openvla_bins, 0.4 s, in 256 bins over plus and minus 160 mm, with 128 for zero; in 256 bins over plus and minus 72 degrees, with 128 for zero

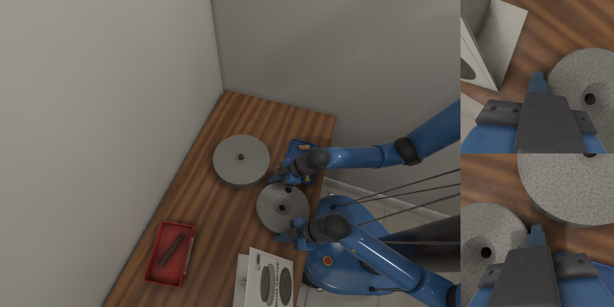R 173 114 884, -54 43 72, -5 -87 48, 0. L 183 309 775, -54 44 72, -2 -86 51, 0. Base. Camera 861, -8 -49 -87

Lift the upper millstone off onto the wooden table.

127 120 133 128 128 128 1 128 137 122 128 128 128 4 128 128 128
